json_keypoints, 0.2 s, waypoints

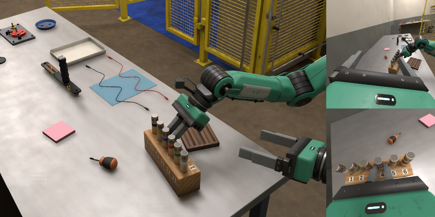R 742 40 103, 59 42 -69, 58 -81 0, 19. L 524 270 308, 92 -39 -7, -39 -86 -32, 110. Camera 595 925 874, 14 -79 -60, -99 -16 -2
{"right": {"points": [671.5, -10.4, 186.1, 730.6, 55.6, 102.8, 753.4, 23.7, 103.0]}, "left": {"points": [413.4, 316.9, 317.0, 498.3, 214.2, 287.4, 549.0, 326.3, 329.4]}}

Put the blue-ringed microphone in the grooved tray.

{"right": {"points": [671.5, -10.3, 185.8, 736.2, 48.0, 102.6, 747.9, 31.7, 102.7]}, "left": {"points": [413.5, 316.7, 316.9, 498.4, 214.0, 287.3, 549.0, 326.1, 329.4]}}
